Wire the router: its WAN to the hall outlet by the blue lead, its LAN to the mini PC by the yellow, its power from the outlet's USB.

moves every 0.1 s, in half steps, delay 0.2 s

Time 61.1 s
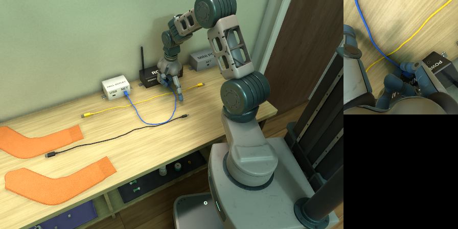C547 R502695482494599512452486587084t500374636i511500658m500477598r491500658e536582430

R481498533i494500497r503500497
R480500531i491500495r505500496
R483500529i488500494r507500495
R486498526i486500493r511500494
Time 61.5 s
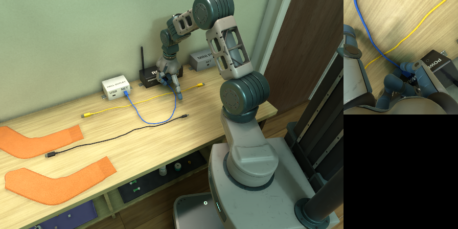C547 R501695484494599511452488587084t500374636i511500658m500477598r490500657e535583431

R491498516i484500492r514500493
R497498505i483500491r516500492
R503500500
R503500497
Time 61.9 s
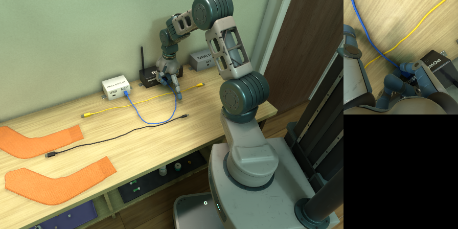C547 R501695484494599511452488587084t500374636i509500657m500477598r489500657e535583431

R503500497
Ri497500498r506500498
Ri495500496r508500496
Ri493500495r511500495
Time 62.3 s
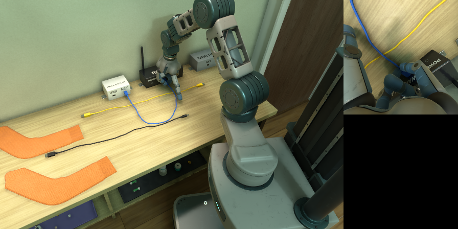C547 R501695483493599513452485586084t500374636i510500658m500477598r489500658e536582430

Ri510500500r495500499
Rr490500500
R500500497i510500500
Ri508500500r490500500
Ri504500500r494500500
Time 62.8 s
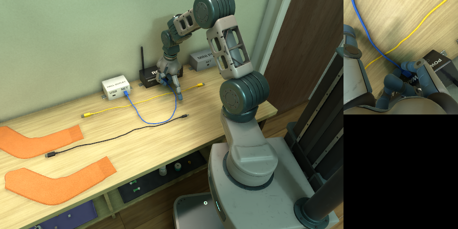C547 R502695483493599513452485587084t500374636i516500657m500477598r487500657e536582430

Ri501500500r497500500
hold
hold
hold
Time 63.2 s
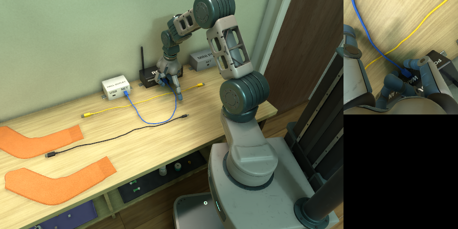C547 R502695483493599513452485587084t500374636i523500657m500477598r478500657e536582430

hold
R502474496e516488488
R506446489
R522434480500510500500
R536442474497524500500
R544462483496540498500
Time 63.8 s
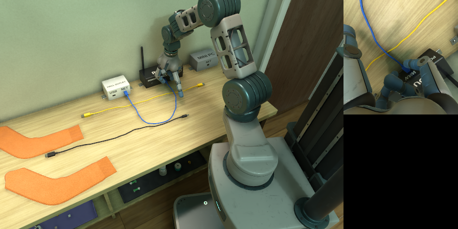C547 R503687482493599513453485587084t500374636i522500657m500477598r478500657e539579427

R548482497496554498500
R545494506494558500500
R545496508494560500500
R545498511494560500500
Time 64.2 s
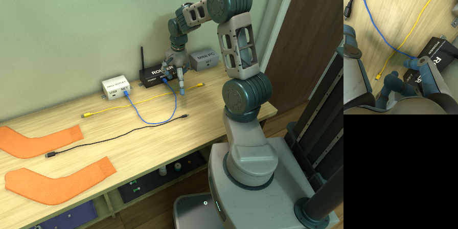C547 R513681479498599512488488599084t500374636i522500657m500477598r478500657e545573422

R543500513494558500500
R543500513494558500500
R545500511494558502500
R545504511494558502500
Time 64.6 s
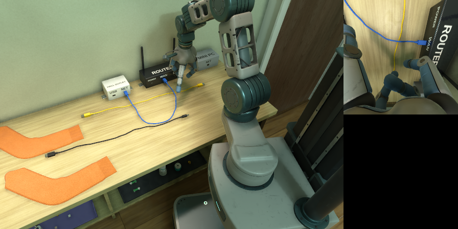C547 R523680481502600507532492595084t500374636i522500657m500477598r478500657e547573424

R546508513496558501500e522508515
R544512514497560503500
R545518511497560503500
R542530511496556504500
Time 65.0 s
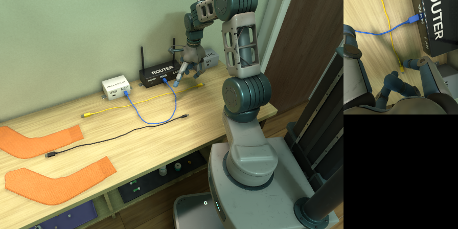C547 R531681484503600503565496576084t500374636i522500657m500477598r478500657e550574426

R539542511498552504500
R531550508500538503500
R515548502500520503500
R506530500
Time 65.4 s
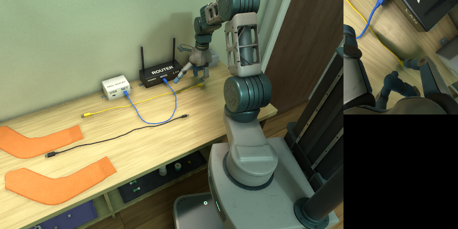C547 R540689486501600500590499544084t500374636i522500657m500477598r478500657e553577431

R503510500
hold
hold
R499512501
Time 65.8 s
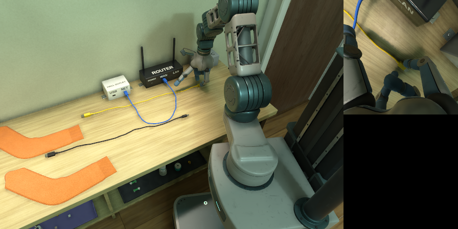C547 R541694486500600500592500540084t500374636i522500657m500477598r478500657e554580435

R500522500
R500522500
R500514500
R500506500
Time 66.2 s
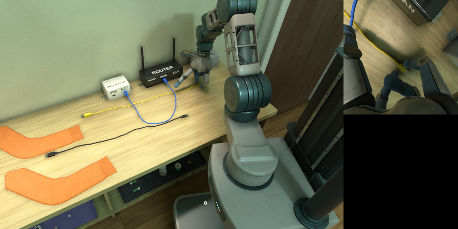C547 R541698486500600500592500540084t500374636i522500657m500477598r478500657e553581436

R500502500
hold
hold
Ri491500500r509500500
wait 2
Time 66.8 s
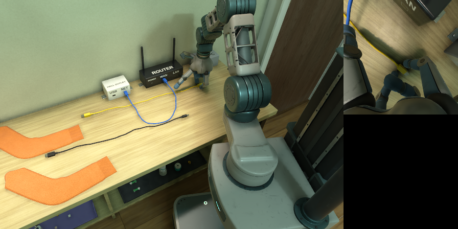C547 R541698486500600500592500540084t500374636i522500657m500477598r478500657e553582437

hold
Ri497500500r503500500
Ri496500499r504500499
Ri494500499r506500499
Ri493500498r507500498
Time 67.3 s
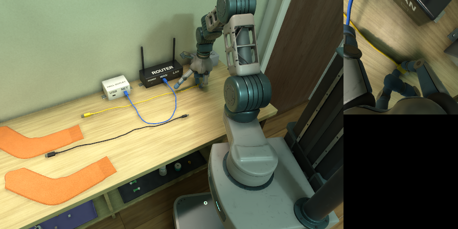C547 R541698486500600500592500540084t500374636i515500659m500477598r485500659e553582437

Ri493500497r508500497
Ri492500495r508500495
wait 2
R500492500
R500482500
R500472500
R500470500
R500480500
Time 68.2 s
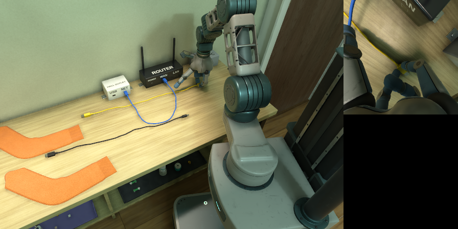C547 R541697486500600500592500540084t500374636i514500658m500477598r486500658e553581436

R500492500
hold
hold
R505484503499488499500
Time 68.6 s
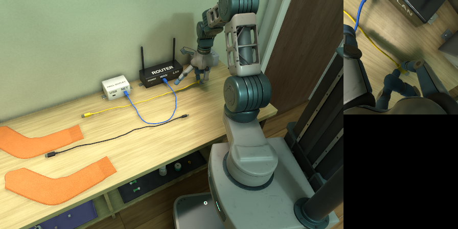C547 R541692486500600500592500540084t500374636i514500658m500477598r486500658e554579434

R512470508499476499500
R521470511500464500500
R526480514500456500500
R527490516500452500500
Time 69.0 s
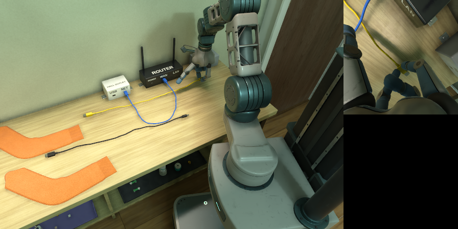C547 R544688488500600500584500554084t500374636i514500658m500477598r486500658e556578432

R527494516500450500500
R527496516500450500500
R527498516500450500500e526508509
R526500517500450500500
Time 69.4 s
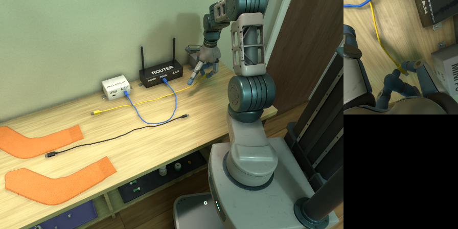C547 R549686491500600500563500578084t500374636i514500658m500477598r486500658e559578433

R529500517500452500500
R527502516500452500500
R526502517500450500500
R526502517500450500500
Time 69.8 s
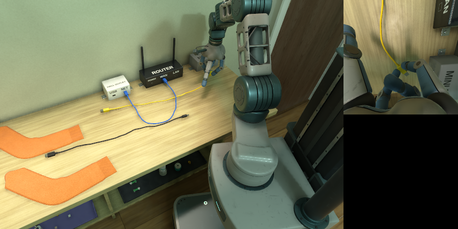C547 R555686494500600500531500595084t500374636i514500658m500477598r486500658e564580435

R526504517500450500500
R526504517501452499500
R526506520500452500500
R523506523500450500500
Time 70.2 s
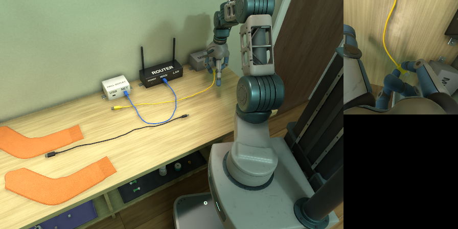C547 R561687498500600500490500599084t500374636i514500658m500477598r486500658e568583438

R521510527500452500500
R505522539501462499500
R490532552501474499500
R477526555500486500500
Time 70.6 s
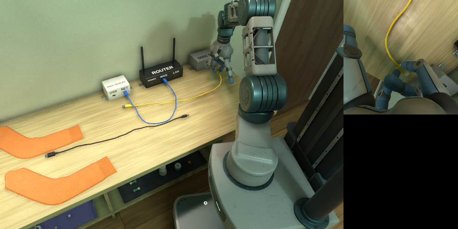C547 R565690505500600500457500591084t500374636i514500658m500477598r486500658e570588443

R477512547
R486504526
R494500508503500500500
hold
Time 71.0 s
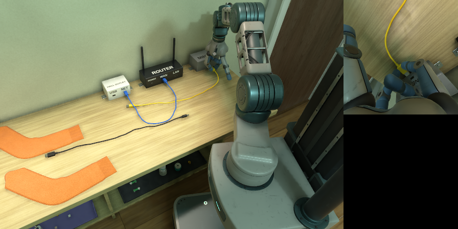C547 R561694514500600499452501588084t500374636i514500658m500477598r486500658e567597449

R500498500
hold
R497502508
R494500514500498500500
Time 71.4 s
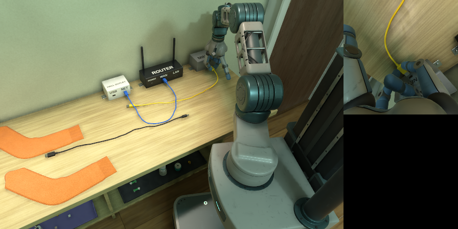C547 R561693514500600501452500587084t500374636i514500658m500477598r486500658e567597449

R492500512
R494500511
R494500511
R494500511
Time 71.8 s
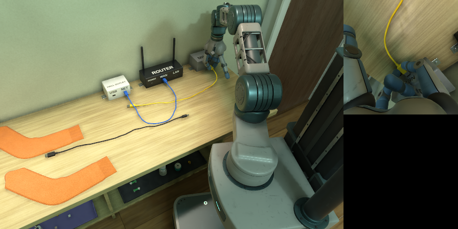C547 R559694517500600500451500587084t500374636i514500658m500477598r486500658e566600450

R494500511500500500500
R494500511
R495500507
R499498501
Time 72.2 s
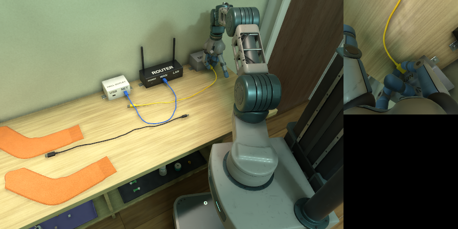C547 R559694518500600500451500587084t500374636i514500658m500477598r486500658e565602451

hold
R500500500
hold
hold
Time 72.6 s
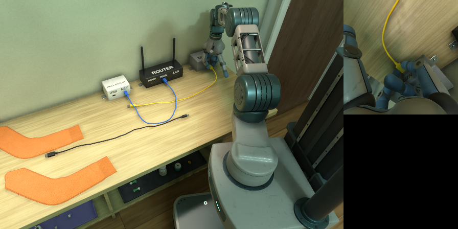C547 R559693519500600500451500587084t500374636i514500658m500477598r486500658e565602452

Ri494500500r506500500
Ri490500499r510500499
Ri490500499r510500499
Ri488500497r512500497
Ri483500493r516500493
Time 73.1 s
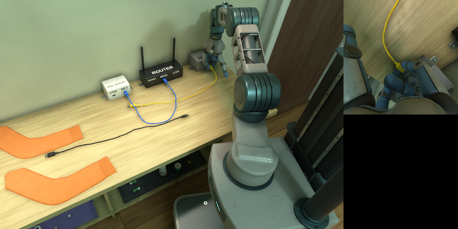C547 R559693518500600500451500587084t500374636i515500660m500477598r486500660e565602452

Ri481500491r519500490
hold
hold
hold
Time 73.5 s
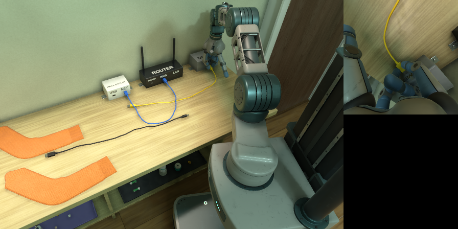C547 R559693518500600500451500587084t500374636i514500661m500477598r487500661e565602452

R497498503r503500497
R497496503r501500497
R495496507r501500497
R496498511r506500496
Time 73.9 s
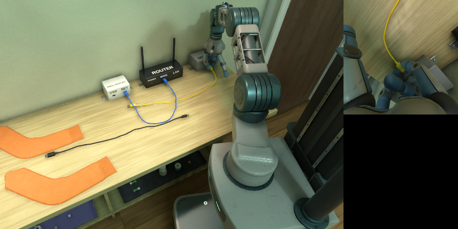C547 R558693518500600500451500587084t500374636i513500661m500477598r485500661e565602452

R495500512i487500493r509500495
R496500511i489500494
R496500511
R500502506
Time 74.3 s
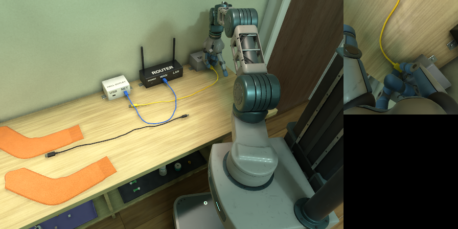C547 R557693519500600500451500587084t500374636i509500659m500477598r482500660e564603452

R501502501
R506502495
Rr504500498
hold
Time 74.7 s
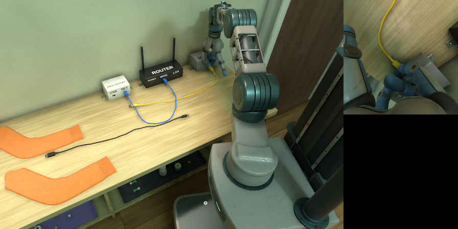C547 R557693520500600500451500587084t500374636i503500657m500477598r487500657e564603452

R499500499
hold
Ri510500501r491500500
hold
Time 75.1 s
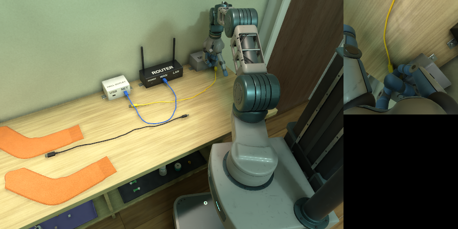C547 R558693520500600500451500587084t500374636i503500656m500477598r487500657e565603452

Ri510500501
Ri510500500
Ri510500500
Ri509500501
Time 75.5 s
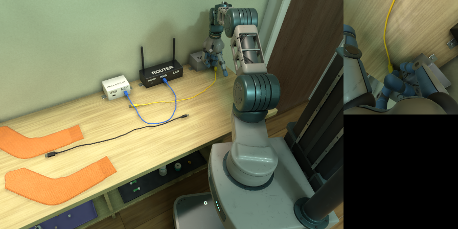C547 R558693520500600500451500587084t500374636i511500657m500477598r480500657e565603452

hold
hold
Ri501500500
hold
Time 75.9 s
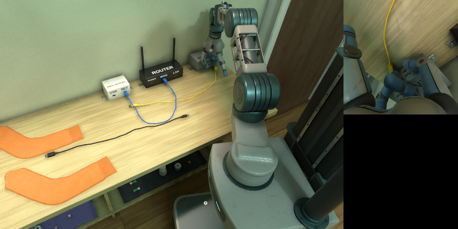C547 R558693520500600500451500587084t500374636i522500658m500477598r478500657e565603452

hold
R502478493500494500500
R503458482500486500500e512466481
R507452459500472500500
R512464441500456500500
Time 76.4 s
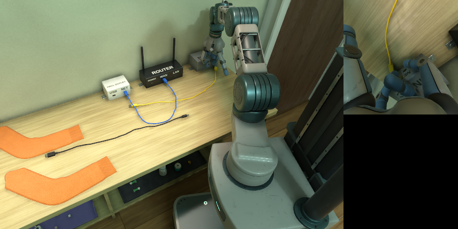C547 R558690519500600500448500586084t500374636i522500658m500477598r478500657e565601451

R511478431499448501500
R510494430497448500500
R512520436499452499500
R510542445500458500500
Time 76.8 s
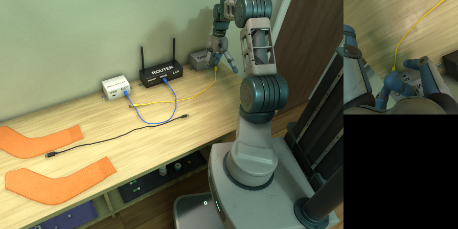C547 R560684504500600500421500561084t500374636i522500658m500477598r478500657e570586440

R506550465499474501500
R502544485499488501500
R499526496
hold
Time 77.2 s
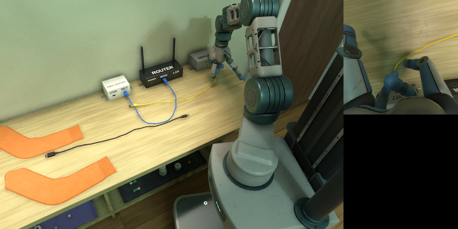C547 R562692497499600500410499543084t500374636i522500658m500477598r478500657e572584438

hold
hold
R500516500499496499500
R501528499500494497500
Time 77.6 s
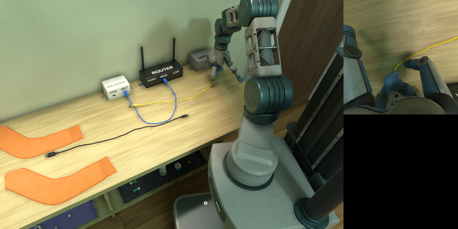C547 R562694496499600500410499543084t500374636i522500658m500477598r478500657e572586439

R500524500501494499500
R502508496
R511500482500500500500
R520500466
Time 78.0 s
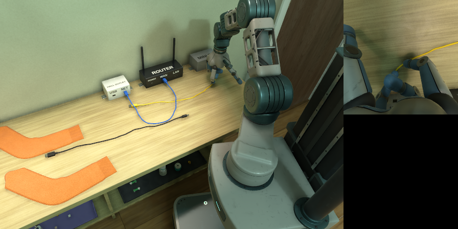C547 R562698496500600500408500539084t500374636i522500657m500477598r478500657e571587440

R527500452e526480472
R529500448
R527500452
R521498463
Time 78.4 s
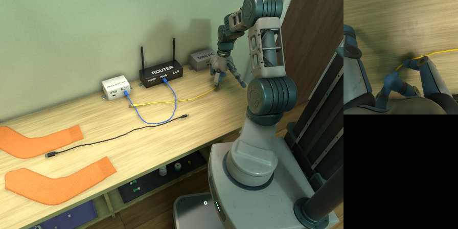C547 R567698487500600500408500540084t500374636i522500657m500477598r478500657e575583435

R511480479
R505464493
R499472499
hold
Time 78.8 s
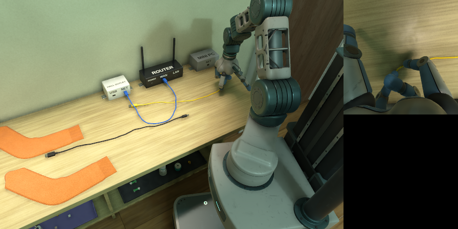C547 R570695482500600500408500540084t500374636i522500657m500477598r478500657e578580431

R500498500
hold
R501496501500502500500
R502478509500510500500
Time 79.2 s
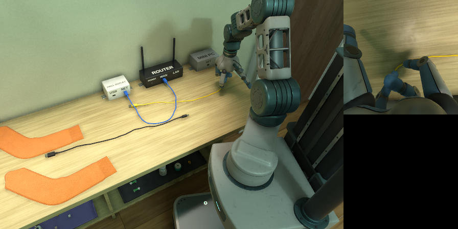C547 R570693482500600500408500540084t500374636i522500657m500477598r478500657e578578430

R502458517500522500500
R503456527500540500500
R503468537500552500500
R506480543500558500500
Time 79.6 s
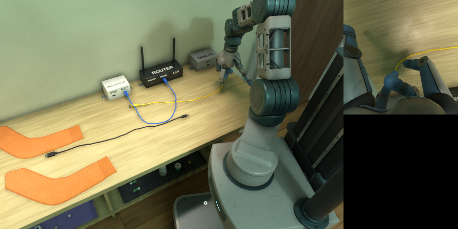C547 R570686485500600500416500554084t500374636i522500657m500477598r478500657e578577428

R506486543500560500500
R507492542500562500500
R506496543500560500500
R506504543501560501500
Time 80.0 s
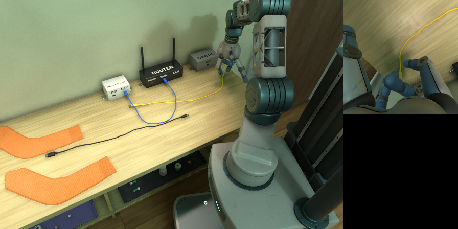C547 R571682493500600500443500582084t500374636i522500657m500477598r478500657e576579432

R506510543501560501500
R507524542500560500500
R505538539501554499500e499540535
R503548527501538499500
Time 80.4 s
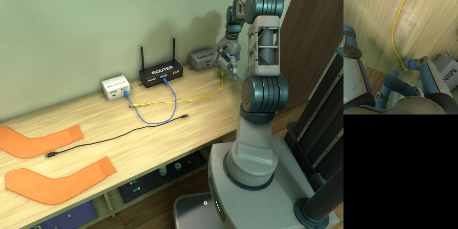C547 R573685504500600499490501599084t500374636i522500657m500477598r478500657e575585440

R503548513501520499500
R500530506503508500500
R499510501
hold
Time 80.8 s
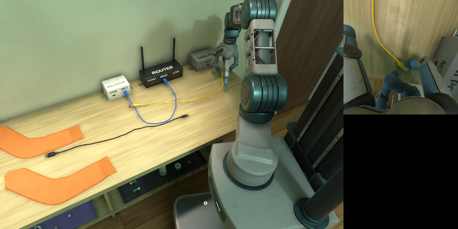C547 R574693507500600499509501600084t500374636i522500657m500477598r478500657e575591445

hold
R500514500
R501524499
R501522499
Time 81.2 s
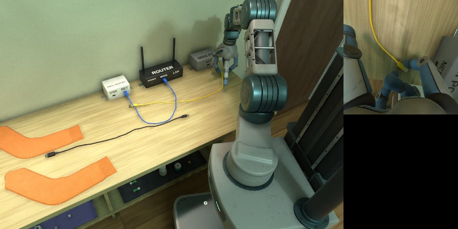C547 R573695508500600500509500600084t500374636i522500657m500477598r478500657e575592446

R501514499
hold
R500502500
hold
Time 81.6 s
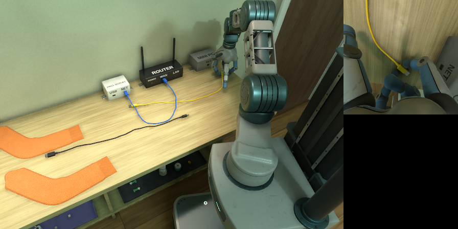C547 R574698507500600500509500600084t500374636i522500657m500477598r478500657e575594447

hold
Ri490500500r510500500
hold
Rr509500500
R500500500r505500500
Ri493500499r508500498
